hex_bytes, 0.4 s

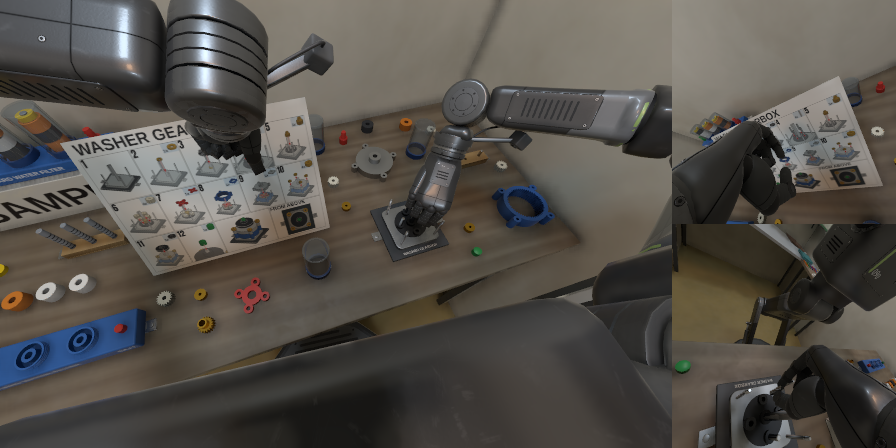R 197 464 279, 0 100 0, -36 0 -93, 0, tips 16 37 124, 16 57 125, 6 44 70, -10 40 62, -21 39 56. L -136 304 286, 1 100 0, 60 0 -80, 6, tips 17 -32 106, 18 -62 108, 6 -44 75, -10 -40 66, -22 -39 59. Base. Head -12 59. Camera 567, 0 87 49, 100 0 0

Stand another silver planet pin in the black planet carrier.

7F37EB8F8800800800FEF800800800800800800800800800800800800800800800800800800800800800F0F800800800800800800800800800800800800800800800800800800800800
